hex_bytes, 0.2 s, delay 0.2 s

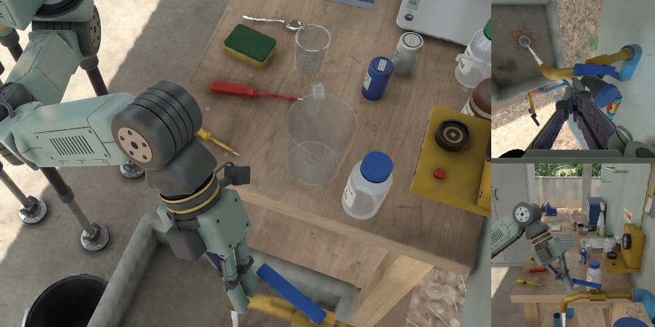R -4 662 177, 34 82 -46, 77 -52 -36, 0. Camera 907, 0 88 47, 100 0 0

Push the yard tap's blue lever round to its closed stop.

8868207F8800800800FEF
